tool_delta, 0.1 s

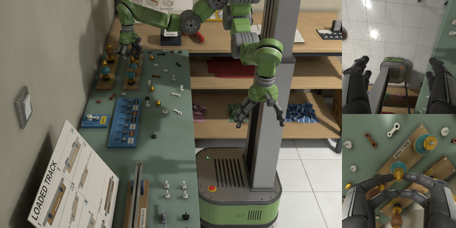R -211 917 1868, 0 100 -1, -71 -1 -71, 17, tips 18 -17 131, 18 17 131, -18 8 127, -18 -7 127. L 295 807 1162, 0 100 0, -100 0 -7, 126, tips 18 74 147, 18 -74 147, -18 -74 147, -18 74 147. Base. Camera 1016, 0 56 83, 100 1 0

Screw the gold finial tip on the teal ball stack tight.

R502490501500499563485t500504498i500495498m500502501r500498501 L500500500 B500500500
